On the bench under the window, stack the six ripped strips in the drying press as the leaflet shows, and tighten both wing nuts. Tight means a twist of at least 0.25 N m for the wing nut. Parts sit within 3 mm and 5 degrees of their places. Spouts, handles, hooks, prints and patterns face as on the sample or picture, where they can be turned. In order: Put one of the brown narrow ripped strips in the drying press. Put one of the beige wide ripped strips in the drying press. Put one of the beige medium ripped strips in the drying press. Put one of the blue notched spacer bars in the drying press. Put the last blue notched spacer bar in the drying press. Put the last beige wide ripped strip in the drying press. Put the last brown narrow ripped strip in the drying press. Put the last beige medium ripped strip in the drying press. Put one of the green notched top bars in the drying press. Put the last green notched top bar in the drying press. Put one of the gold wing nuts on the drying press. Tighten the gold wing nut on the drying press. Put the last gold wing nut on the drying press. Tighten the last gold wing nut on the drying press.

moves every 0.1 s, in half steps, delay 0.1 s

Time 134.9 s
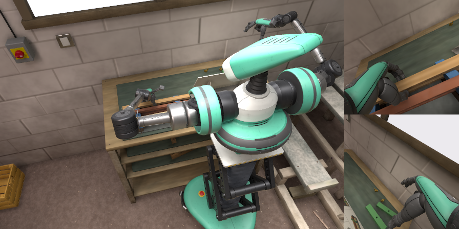C549 R606696563470595509443475578096t515488623i524604625m506606625r490540566l479539560e676697480 L458762502525597508525502403031t515476624i524430625m506431625r490459563l478460556e442683397

R495534504495504504500t500512501i500488500m500488500 L500476500i500501500r500500502
R494550505494506505500t500512500i500489500m500488500 L502466501500502500500r500500502l501500502
R491566508490510507500t500512500i500489500m500488500 L502454501503506502500
R491574508488512509500t500511500i500489500m500488500 L502442501508508506500
R490578510488510509500t500512500i500494500m500488500 L503432502514514508500l500501501
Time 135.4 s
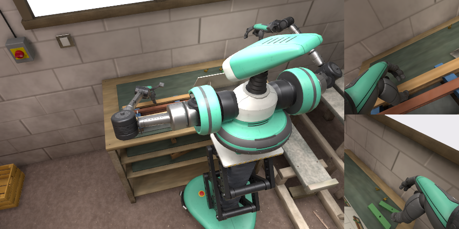C549 R604706564467594505448477582065t515506625i524584626m506588625r490540566l479539560e677700478 L459755502524597509523503403031t515476624i524430625m506430625r490459566l479460559e443682395

R491576508488510509500t500509500i500495500m501495500 L506424505517520510500
R490576510486512509500t500503500i500497500m501495500e498512496 L508420506519524512500e507498470
R488578509486512509500t500503500i500497500e492522497 L506418505520524513500
R490578510488512509500t500505499i500496499m500495499l500500499 L506416505522524514500
R488580509488510509500t500501500i500499500m500499500l500500499 L506418505522524514500
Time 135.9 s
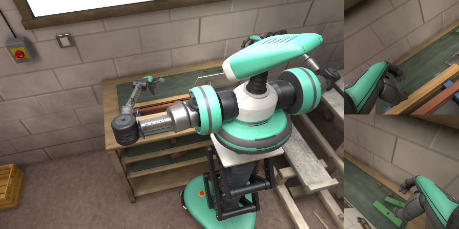C549 R602725567459591498458483589044t515517625i524576626m507576625r490540566l479539560e676705477 L460736504517596520506519402031t515476624i524430625m506430625r490460566l478461560e444680388

R491578508488510509500t500501500l500501500 L508416506522526514500
R491578508488510509500t500499500l500500501 L505418506522526514500
R490578510487512508500 L505426506519522512500
R490578510487512508500 L505436504517518510500
R490578510488512509500 L503454502512514507500
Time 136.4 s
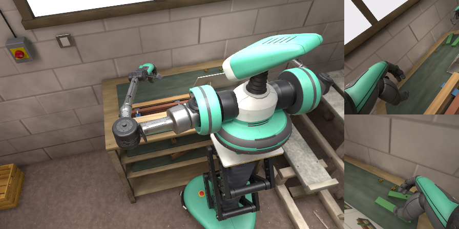C549 R599745569452587492467490594041t515519624i524575626m507575625r490540566l478539560e671713476 L461716505511593534482536408031t515476624i524430625m506430625r490460566l478461560e446680383

R491576508488512509500 L502472501509510504500
R491570508490510507500 L500486503
R492560507491508506500
R495544504494506505500 L500500500
R496528502496504502500
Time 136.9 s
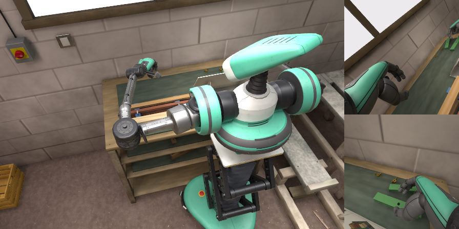C549 R596764571445583488476498597041t515519624i524575626m507575625r490540566l478539560e665721477 L462709506510591540474541413031t515476624i524430625m506430625r490460566l478461560e446680383

hold
R499502502500502500500
hold
hold
hold
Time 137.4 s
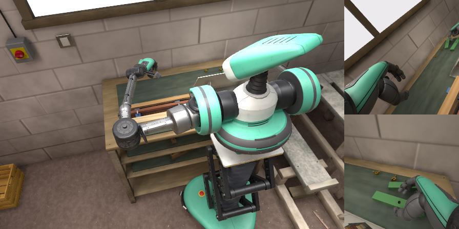C549 R595767572444582488479500598041t515519624i524575626m507575625r490540566l478539560e664722477 L462709506510591540474541413031t515476624i524430625m506430625r490460566l478461560e446680383

R500508500
R499516502500498500500
R499524502
R500526503
R502528501
R500526500
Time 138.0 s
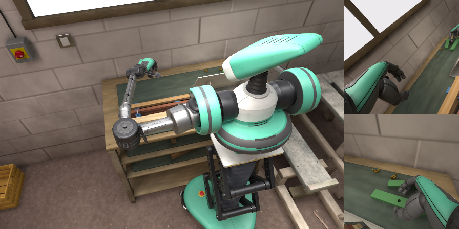C549 R595771572444582487478500597041t515519624i524575626m507575625r490540566l478539560e662724477 L462709506510591540474541413031t515476624i524430625m506430625r490460566l478461560e446680383

R500520500
R500516500
hold
hold
hold
